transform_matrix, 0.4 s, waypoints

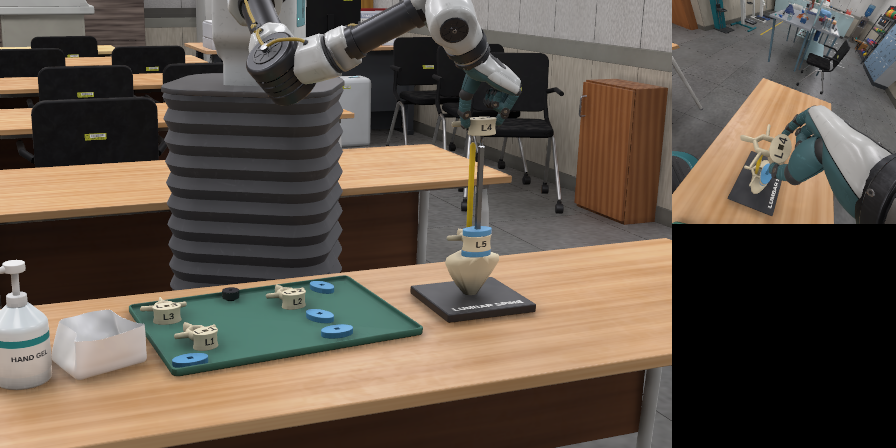R 476 -433 334, -16 34 -93, 88 47 2, 30, tips 14 15 124, 15 76 125, 6 45 63, -10 43 56, -22 42 51. Base. Camera 492 -2028 575, -16 95 -26, 99 17 1
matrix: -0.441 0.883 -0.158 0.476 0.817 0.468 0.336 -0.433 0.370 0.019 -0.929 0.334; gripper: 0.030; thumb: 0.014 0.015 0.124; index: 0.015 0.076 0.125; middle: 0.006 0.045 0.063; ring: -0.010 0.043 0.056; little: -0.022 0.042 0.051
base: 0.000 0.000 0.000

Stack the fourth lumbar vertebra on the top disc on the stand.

matrix: -0.459 0.875 -0.157 0.476 0.815 0.484 0.318 -0.433 0.354 0.018 -0.935 0.318; gripper: 0.015; thumb: 0.016 0.029 0.122; index: 0.016 0.064 0.123; ring: -0.010 0.044 0.056; little: -0.022 0.042 0.050
base: 0.000 0.000 0.001
